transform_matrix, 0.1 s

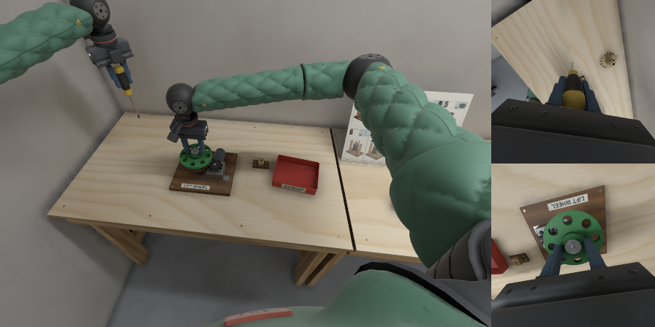R 722 -24 147, 0 0 -100, 41 91 0, 42. L 923 149 331, 0 0 -100, 47 -88 0, 29. Base. Head -18 49. Camera 142 -24 720, 61 -20 -76, -31 -95 0
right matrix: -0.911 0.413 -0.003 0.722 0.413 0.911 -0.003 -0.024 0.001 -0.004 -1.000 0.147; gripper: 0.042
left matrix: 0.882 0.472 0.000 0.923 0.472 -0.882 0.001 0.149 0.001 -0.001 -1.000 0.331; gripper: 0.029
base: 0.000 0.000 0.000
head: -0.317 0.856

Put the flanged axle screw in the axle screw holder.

right matrix: -0.911 0.413 -0.002 0.721 0.413 0.911 -0.004 -0.025 0.000 -0.004 -1.000 0.147; gripper: 0.002
left matrix: 0.882 0.472 0.001 0.923 0.472 -0.882 0.000 0.149 0.001 0.000 -1.000 0.331; gripper: 0.000
head: -0.314 0.854
